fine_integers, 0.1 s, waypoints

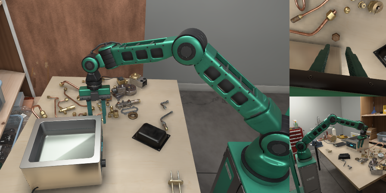R 950 -264 82, -5 24 -97, -99 -12 2, 45. Camera 774 502 830, -3 -79 -62, -100 1 4
94967,-26379,8233,-22316,19758,2928,4513

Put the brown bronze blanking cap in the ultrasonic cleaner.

95430,-26363,8072,-22537,19185,2969,4513
